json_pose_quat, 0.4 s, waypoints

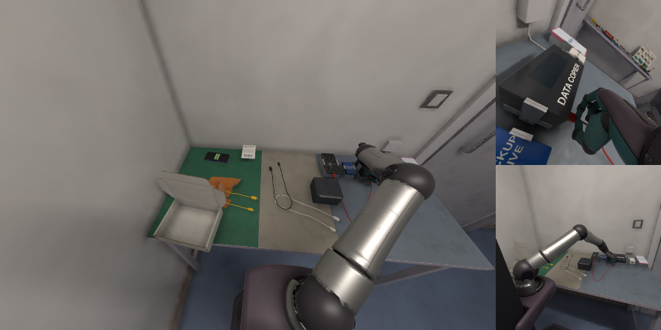R 610 -425 34, 2 -3 -100, -8 -100 3, 0, tips 16 37 106, 21 51 108, 7 43 69, -10 41 62, -21 40 56. Base. Camera 19 159 729, 68 7 -73, 10 -100 0
{"arm": {"position": [0.610, -0.425, 0.034], "rotation": [0.016, 0.999, -0.039, 0.011], "gripper": 0.000, "thumb": [0.016, 0.037, 0.106], "index": [0.021, 0.051, 0.108], "middle": [0.007, 0.043, 0.069], "ring": [-0.010, 0.041, 0.062], "little": [-0.021, 0.040, 0.056]}, "base": [0.000, 0.000, 0.000]}

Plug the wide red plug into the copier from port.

{"arm": {"position": [0.617, -0.421, 0.035], "rotation": [0.015, 0.999, -0.032, 0.013], "gripper": 0.001, "thumb": [0.018, 0.042, 0.104], "index": [0.020, 0.047, 0.105], "middle": [0.007, 0.043, 0.070], "little": [-0.021, 0.039, 0.057]}}
